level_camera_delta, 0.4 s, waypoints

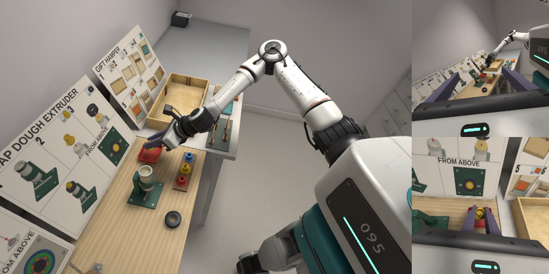R -133 645 552, -67 71 20, 30 1 95, 23. L 153 373 1, -40 7 91, 91 10 39, 128. Base. Camera 721, 9 73 68, 99 -12 0

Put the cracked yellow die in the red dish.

R500502502500501500477 L500500500 B500500500
